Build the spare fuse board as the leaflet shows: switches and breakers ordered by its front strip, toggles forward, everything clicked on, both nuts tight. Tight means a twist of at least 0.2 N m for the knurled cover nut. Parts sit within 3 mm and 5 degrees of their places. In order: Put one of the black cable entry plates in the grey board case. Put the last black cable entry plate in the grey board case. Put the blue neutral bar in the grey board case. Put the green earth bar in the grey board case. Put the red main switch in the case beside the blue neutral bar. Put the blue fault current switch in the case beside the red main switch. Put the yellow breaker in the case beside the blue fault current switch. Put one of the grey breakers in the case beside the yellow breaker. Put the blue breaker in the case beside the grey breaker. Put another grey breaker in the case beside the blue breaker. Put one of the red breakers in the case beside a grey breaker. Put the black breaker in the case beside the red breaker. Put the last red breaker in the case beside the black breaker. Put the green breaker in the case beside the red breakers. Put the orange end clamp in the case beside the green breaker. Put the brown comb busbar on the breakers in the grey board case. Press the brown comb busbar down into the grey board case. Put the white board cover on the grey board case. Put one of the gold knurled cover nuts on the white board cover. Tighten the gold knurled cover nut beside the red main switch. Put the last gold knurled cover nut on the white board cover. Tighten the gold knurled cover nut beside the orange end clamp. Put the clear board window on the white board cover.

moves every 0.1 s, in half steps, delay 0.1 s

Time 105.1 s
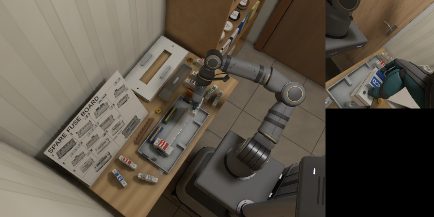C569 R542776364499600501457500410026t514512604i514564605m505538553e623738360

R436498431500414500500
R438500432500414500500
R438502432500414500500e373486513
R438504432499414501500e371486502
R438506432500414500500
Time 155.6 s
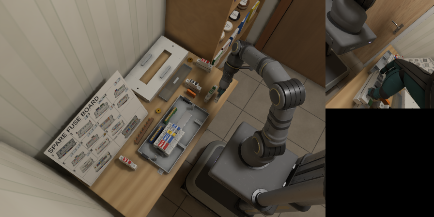C569 R575784386500600501447501415026t513511605i513563605m505536554e605702342

Rm500501499
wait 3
R499498501
hold
Re500510494
R500498500e500516492
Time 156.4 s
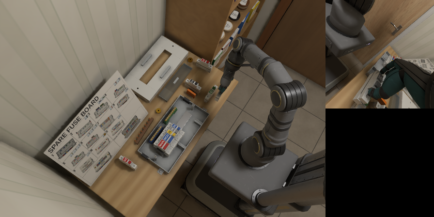C569 R575782386500600501447501415026t513511605i513563605m505537553e605702341

Re502524487
R500496500e502528487
Re502532487
Re503538486
Re503542486
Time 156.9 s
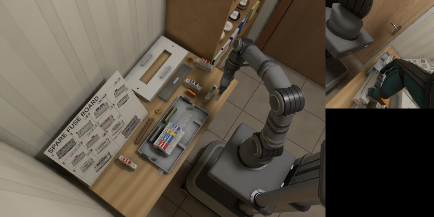C569 R575782386500600501447501415026t513511605i513563605m505537553e605706339

Re503548486
Re503550486
Re502552487
Re502552487
Re500554489
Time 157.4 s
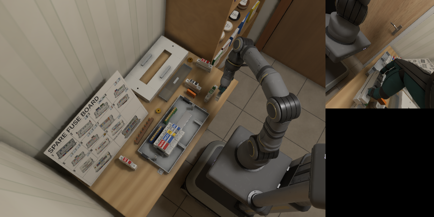C569 R575782386500600501447501415026t513511605i513563605m505537553e606715337

Re502556490
Re500556492
Re500556494
Re502556496
Re500556497
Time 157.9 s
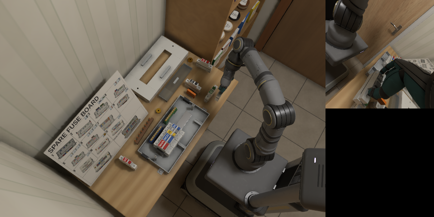C569 R575782386500600501447501415026t513511605i513563605m505537553e606726335

Re501556499
Re500550500
Re500542500
R500502500e499534501
Re499526501
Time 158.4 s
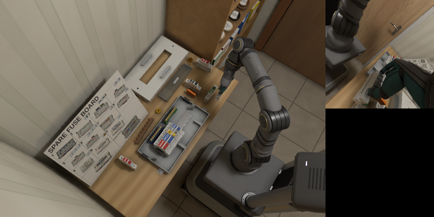C569 R575782386500600501447501415026t513511605i513563605m505537553e606736334

hold
hold
hold
hold
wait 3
Re493504498
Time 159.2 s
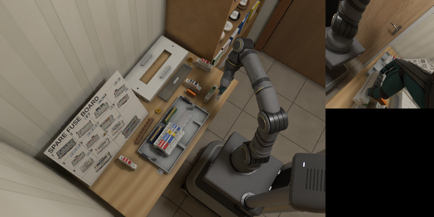C569 R575782386500600501447501415026t513511605i513563605m505537553e606740334

R499498501
R488484492500516500500
R472468482500536500500
R452462465500558500500
R431466452500570500500
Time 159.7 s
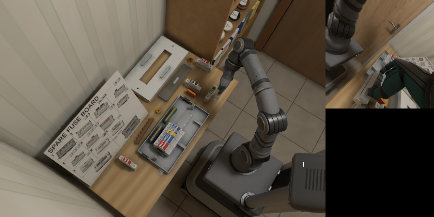C569 R573781385500600501442501419026t513511605i513563605m505537553e606740332

R420476443500578503500
R413484438500580503500
R412492437500582503500e539502410
R411496435499582501500
R411498435499582501500
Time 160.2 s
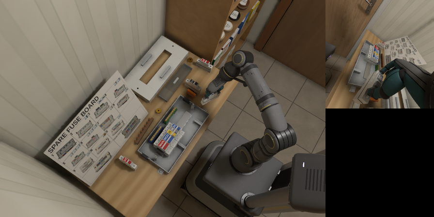C569 R557776373501600501407501462026t513511605i513563605m505537553e612739313

R411498435500582503500
R409500437500582503500
R409504437501582501500
R411514438501582501500
R413524438501580501500
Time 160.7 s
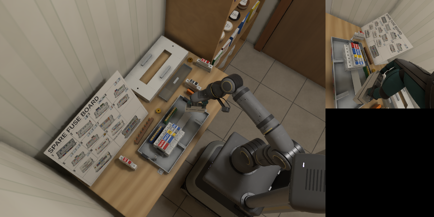C569 R541776362501600500401501512026t513511605i513563605m505537553e616741302

R427546450503572503500
R446572462501562501500
R467588479501542501500e494508479
R483590491e502502496
R494568497
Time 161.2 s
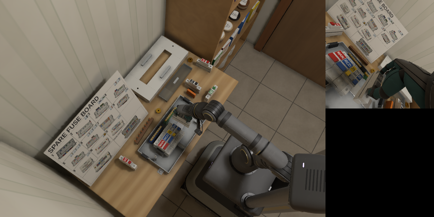C569 R528786352501600500417501555026t513511605i513563605m505537553e613744293

hold
hold
R500504503
hold
hold
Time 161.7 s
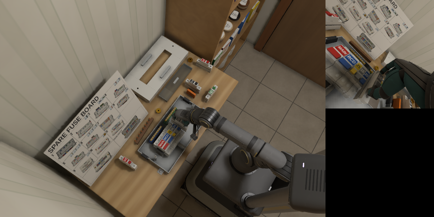C569 R527794352500600500419500558026t513511605i513563605m505537553e614744293

R494508500500502500500
R492518497500502497500
R492528497
R496532498
R497532500
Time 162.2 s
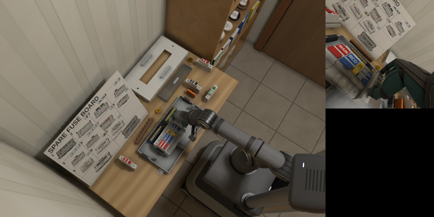C569 R526798351502600500419501559026t513511605i513563605m505537553e613744294

R497528500
R497524500
R499520501
R500522500
R501524501
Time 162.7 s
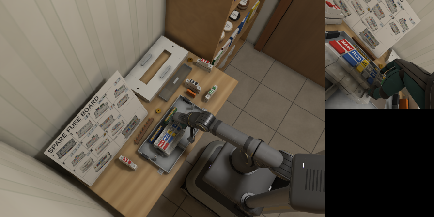C569 R526802351502600500419501559026t512511605i513563605m505537553e612743295

R501524501
R501526501
hold
hold
R501504501
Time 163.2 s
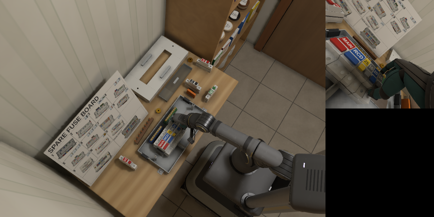C569 R526804351501600501419500559026t512511604i513563605m505537553e612743295

R501490501
R501488501
hold
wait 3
Rt501509499i501491499
Rt500501500i500500501
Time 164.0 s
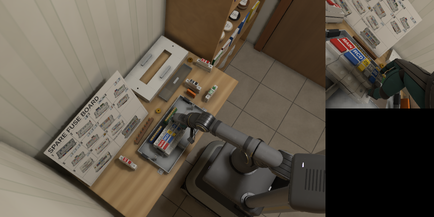C569 R526804351502600500419501559026t512512604i513564605m505537553e612743295

Rt500499500i500501500
Rt500498500i500501500
Rt500498500i500502499
Rt500497500i500502500
Rt500494500i500508500m500499503
Rt500495500m500499506
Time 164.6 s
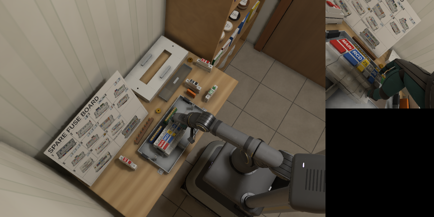C569 R526803351502600500419501559031t512509605i513567605m505537553e612743295

Rt500497500m500499506
Rm500500505
R499486501m500501504
R499458501
R485432492
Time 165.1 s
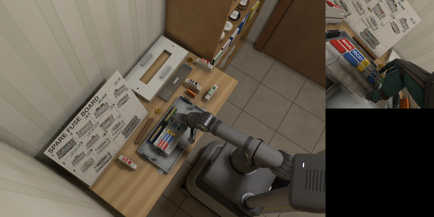C569 R526802351502600500419501559039t512504605i513574605m505537561e612743294

R463420474m500500501
R435430453
R414450435499498501500e460494512
R400470426
R394484420
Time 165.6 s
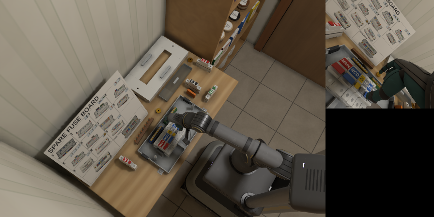C569 R518790345502600500419501559039t513504605i513574605m505537562e609743296

R389492417500498503500
R389496417e422510507
R388496416
R389500417
R388506416
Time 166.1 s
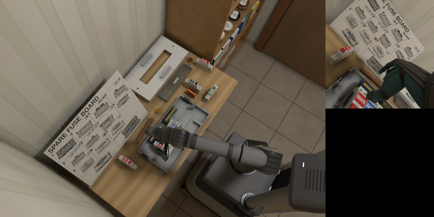C569 R497787329501600501419501558039t513504605i513574605m505537563e595743298

R389516417497498503500
R397530423
R411548435
R435550453499498501500
R460538474
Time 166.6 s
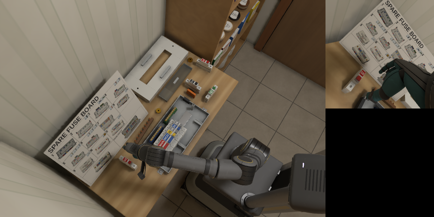C569 R474791312500600500418500558039t512504605i513574605m505537563e574757291

hold
hold
hold
hold
R501522501500496500500
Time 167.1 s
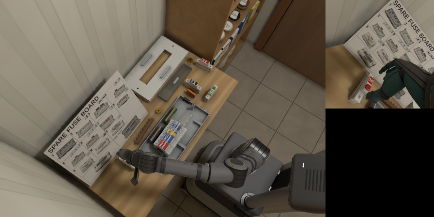C569 R471795310500600500418500557039t512504605i513574605m505537563e572759290

R500544503500494500500
R499558501
R500558503
R501540501
R501522501
